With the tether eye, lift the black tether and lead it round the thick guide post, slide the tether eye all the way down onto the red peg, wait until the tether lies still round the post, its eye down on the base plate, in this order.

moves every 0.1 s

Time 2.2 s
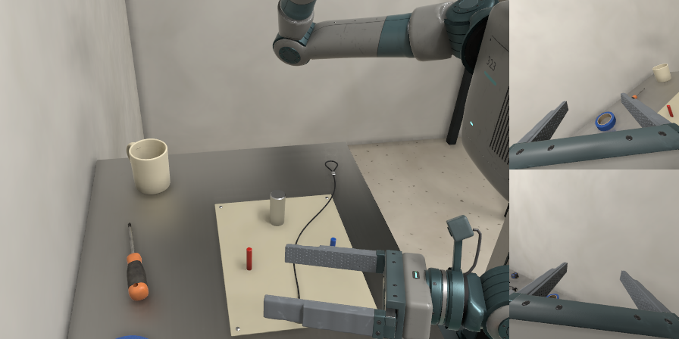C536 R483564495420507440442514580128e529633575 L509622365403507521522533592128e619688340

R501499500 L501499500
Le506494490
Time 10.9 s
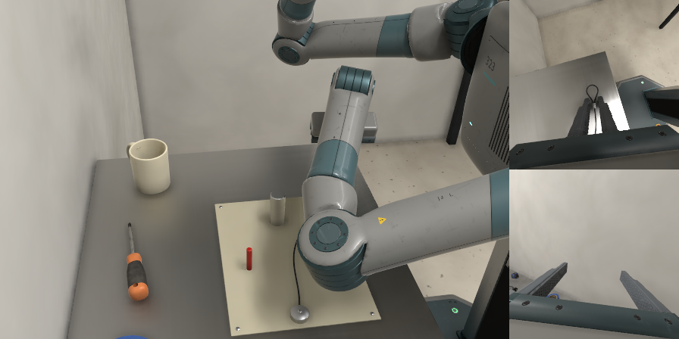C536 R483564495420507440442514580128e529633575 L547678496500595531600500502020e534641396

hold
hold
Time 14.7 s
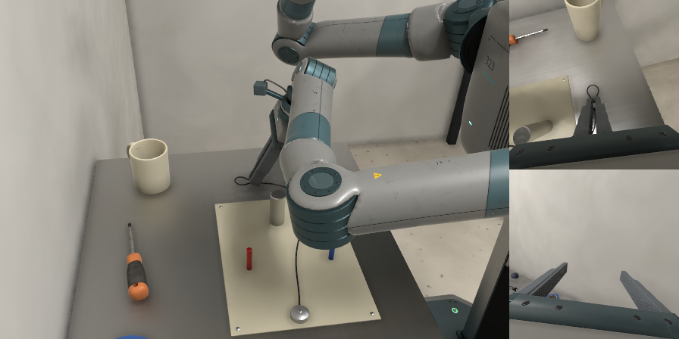C536 R483564495420507440442514580128e529633575 L501676482458591495489500599007e529621400

L477498455500453500500e495458500
L482498454500453500500e497461499
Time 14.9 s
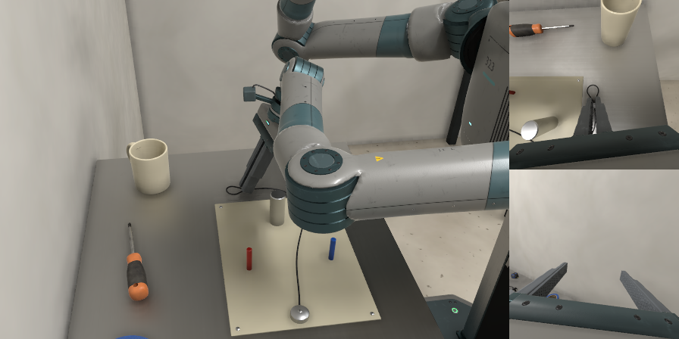C536 R483564495420507440442514580128e529633575 L497676475461591485464500593007e528614400

Re501501500 L485498452500454501500e498462499
Re501501500 L490498451500454500500e499467497
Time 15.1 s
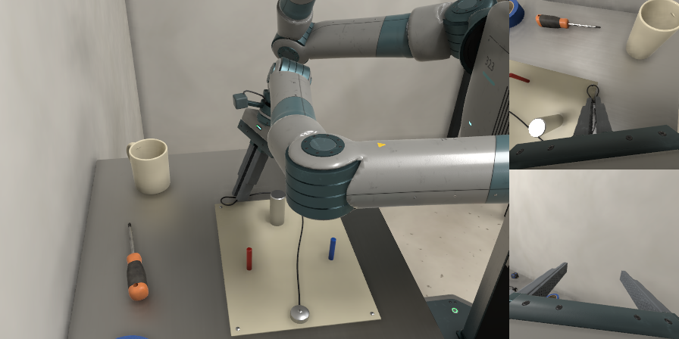C536 R483564495420507440442514580128e529633575 L494676467466591475442500581007e527607400

L493498451500453500500e500470496
L496498451500453500500e501481491
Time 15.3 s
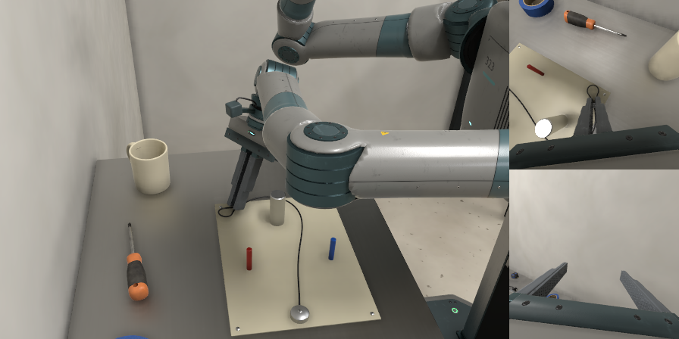C536 R483564495420507440442514580128e529633575 L492676460473591468423500564007e527602399

L499498451499454500500e501483491
L503496452497455501500e501482494
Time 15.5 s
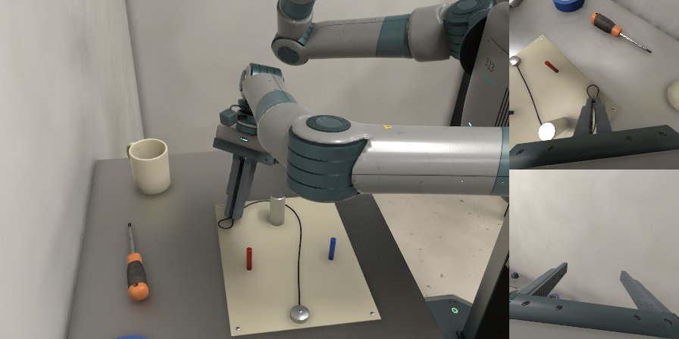C536 R483564495420507440442514580128e529633575 L492676454480591463412500548007e527600397

L506491455492458502500e501473506
L509484461482465503500e503463530
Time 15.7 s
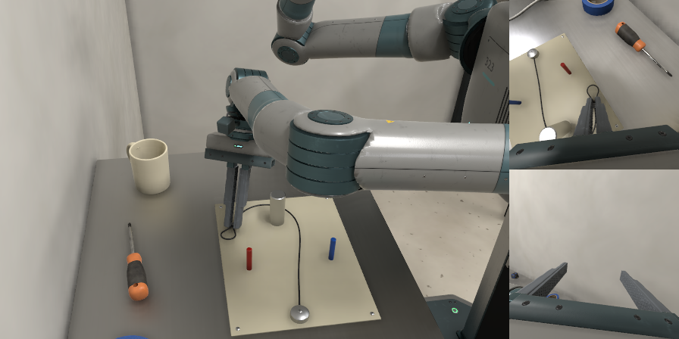C536 R483564495420507440442514580128e529633575 L492676445492589456402500519007e527595397

L510478468474473502500e505461553
L511476471473481501500e505470552
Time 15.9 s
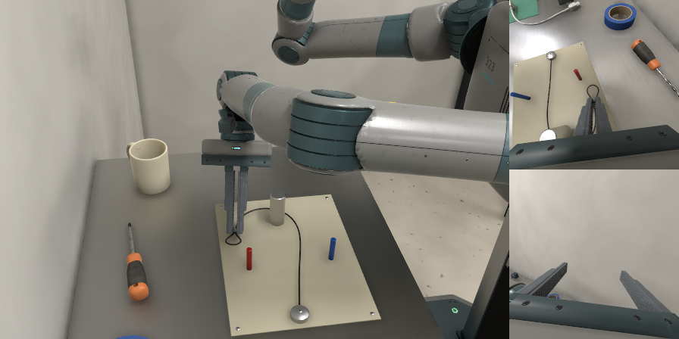C536 R483564495420507440442514580128e529633575 L494673439499583445400501502007e528589403

L513479472478488500500e505478536
L513486474486494500500e504484515
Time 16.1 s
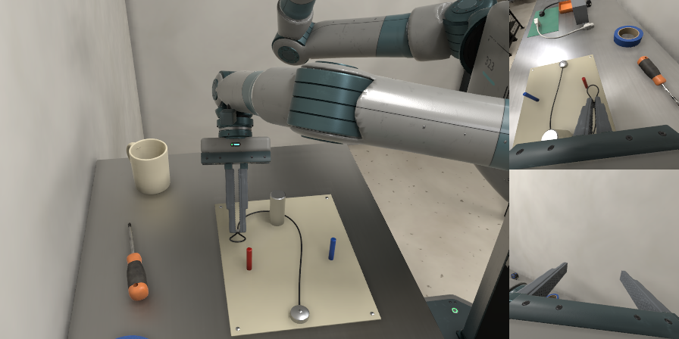C536 R483564496420507440442514580128e529633575 L495670435505575434400500494007e529585410

L513492477e503485503
L510497485
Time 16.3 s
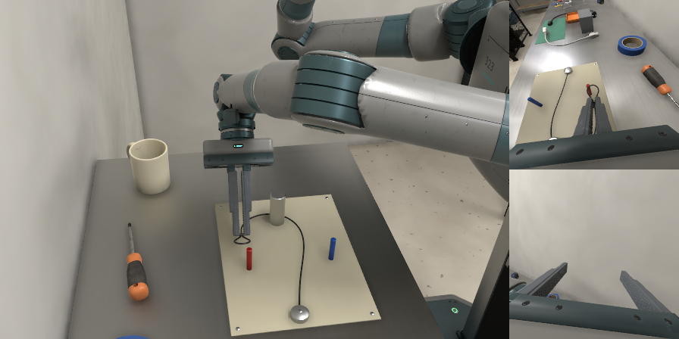C536 R483564495420507440442514580128e529633575 L497668431506571430400500492007e529582411

hold
L503499497
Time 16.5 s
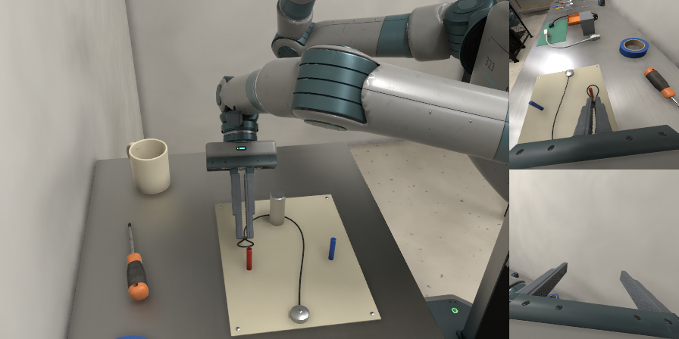C536 R483564495420507440442514580128e529633575 L498668429506571429400500492007e530580410

hold
hold
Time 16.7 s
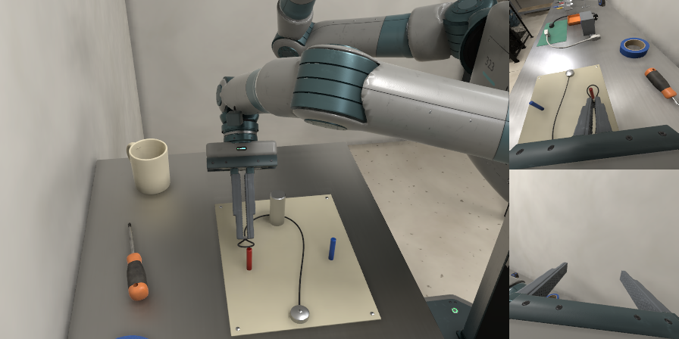C536 R483564495420507440442514580128e529633575 L499668429506570429400500492007e530580410

hold
L504503496502500500500
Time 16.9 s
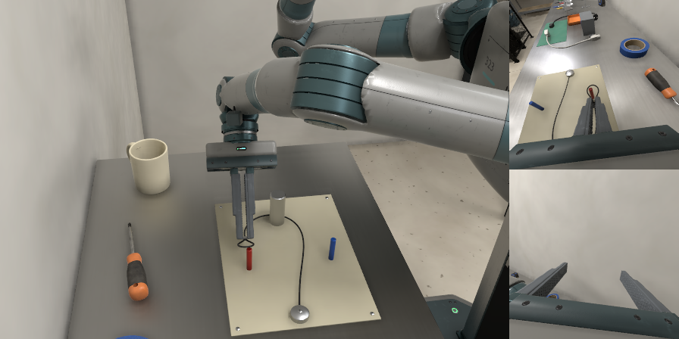C536 R483564495420507440442514580128e529633575 L498668429506570429400500492007e530580410

L506506493504500500500
L506510494508499501500
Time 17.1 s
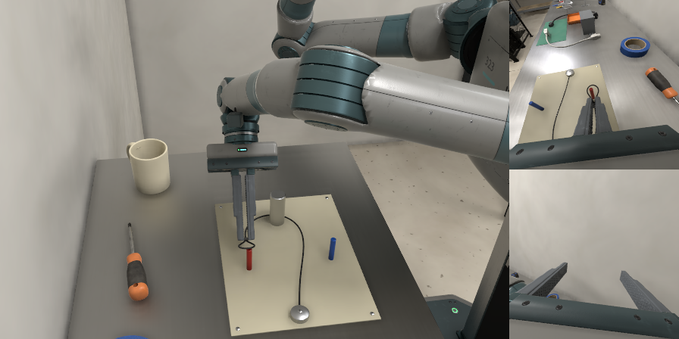C536 R483564495420507440442514580128e529633575 L499669429506572430400500492007e530580408

L503511496511499501500
L501512499515498501500
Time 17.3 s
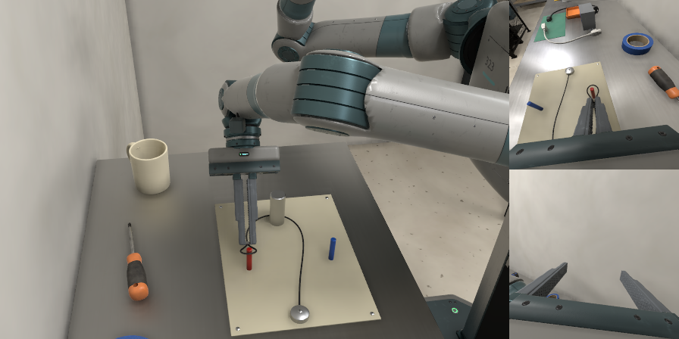C536 R483564495420507440442514580128e529633575 L500670428506575434400500491007e530580405

L500512501518497502500
L499511502520496502500
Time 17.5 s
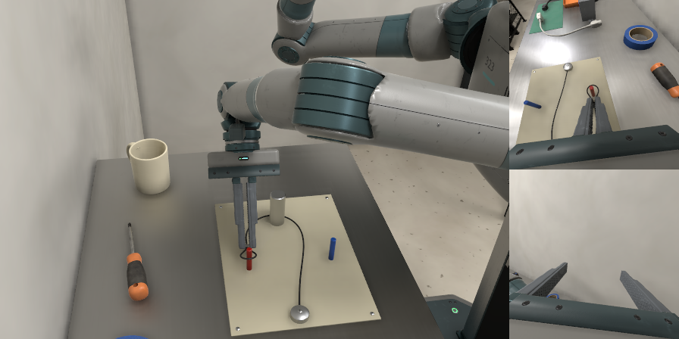C536 R483564495420507440442514580128e529633575 L499673428506581441401500490007e530580399

L499511502520496502500
L499509501519497502500
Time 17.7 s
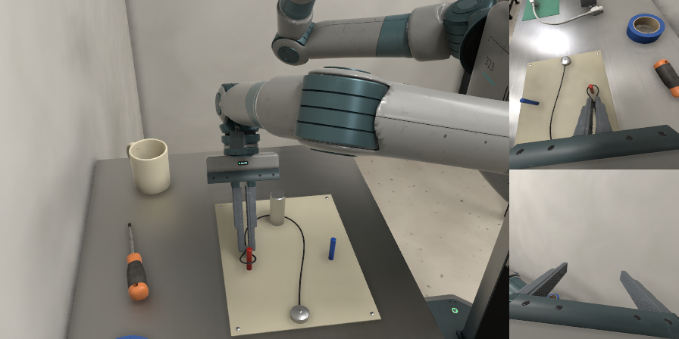C536 R483564495420507440442514580128e529633575 L499674428506587450401500488007e530580393

L500508501517498502500
L500506500515498502500
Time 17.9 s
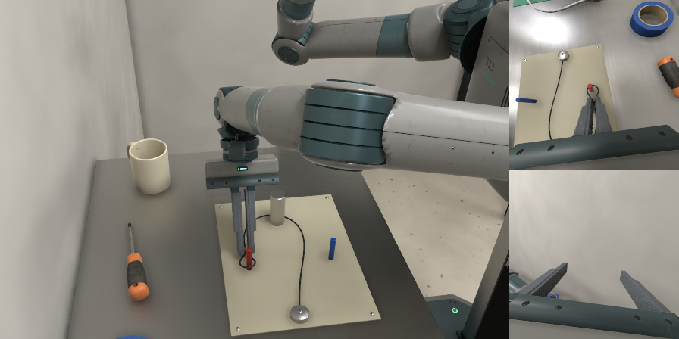C536 R483564495420507440442514580128e529633575 L499676429506591459401500486007e531581386

L500504500512499502500
L500503500509499502500
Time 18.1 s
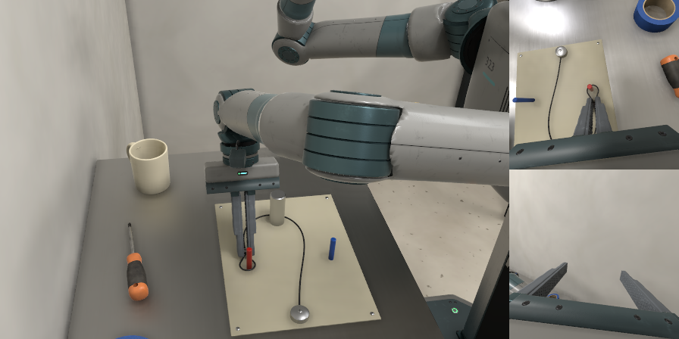C536 R483564495420507440442514580128e529633575 L499677429505594466401500485007e532581381

L501502500507500501500
hold
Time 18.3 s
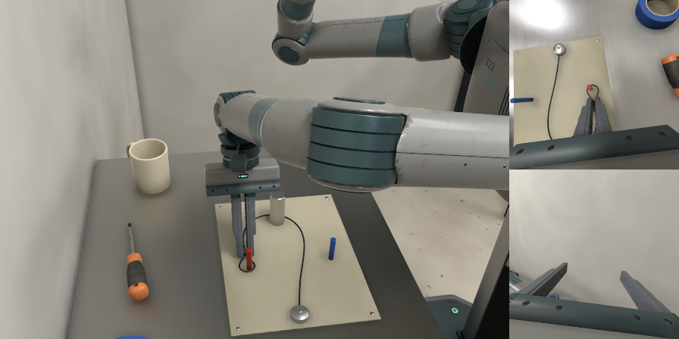C536 R483564495420507440442514580128e529633575 L498677429504595470401500485007e532581379

hold
hold
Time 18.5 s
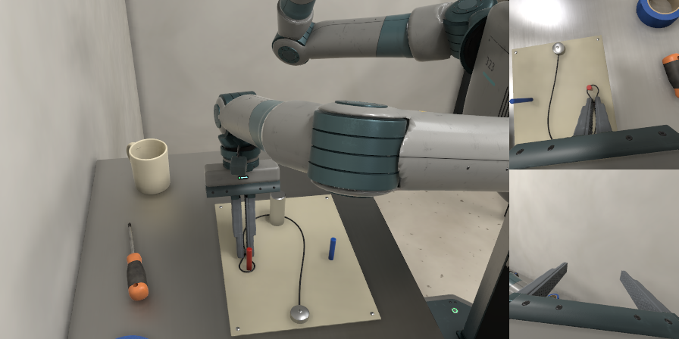C536 R483564495420507440442514580128e529633575 L498677429504596472401500485007e532582377

L501500499
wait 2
L501500499500500500514
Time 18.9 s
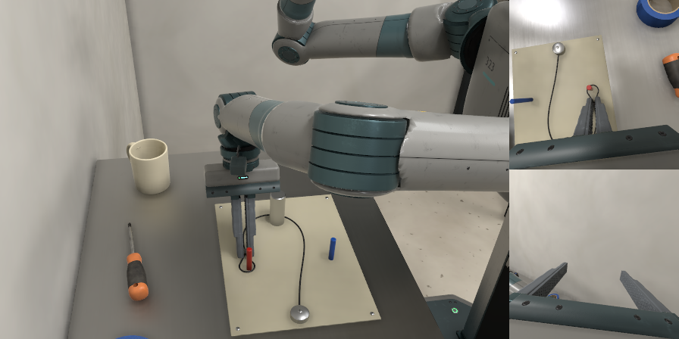C536 R483564495420507440442514580128e529633575 L498677429504596472401500485007e532582377

L501500499500500500513
hold
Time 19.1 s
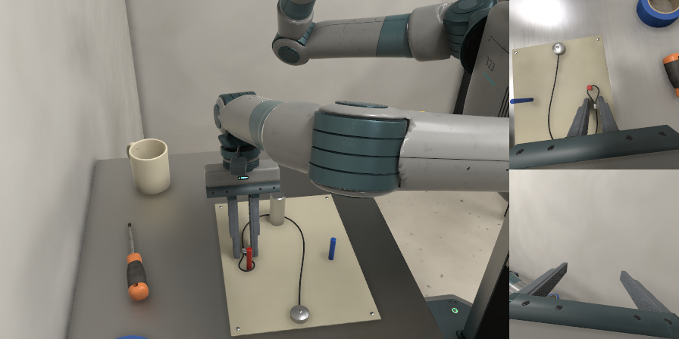C536 R483564495420507440442514580128e529633575 L499678429505596472401500486021e532582377

hold
L501496499
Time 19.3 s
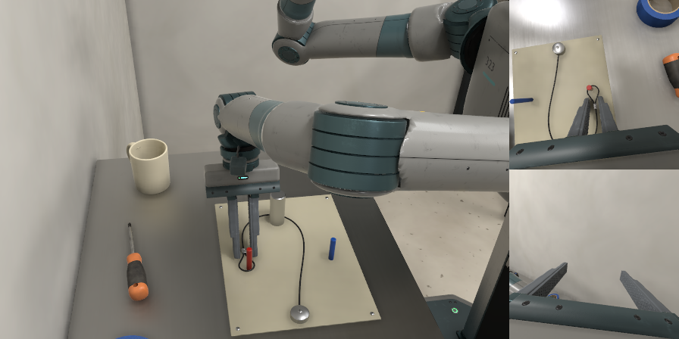C536 R483564495420507440442514580128e529633575 L499678429505596472401500485020e532582377

L501490499
L502480499
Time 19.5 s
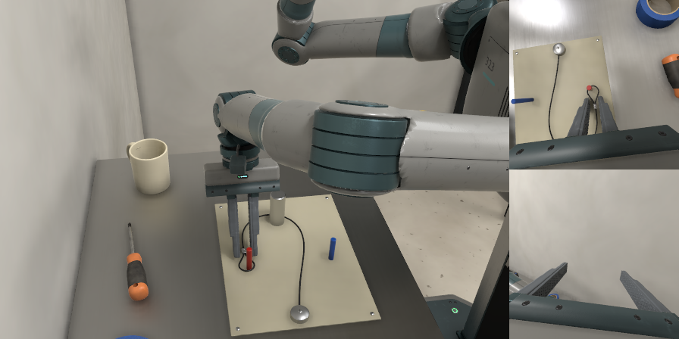C536 R483564495420507440442514580128e529633575 L498676429505596472401501485020e532581377

L503470499
L506459498
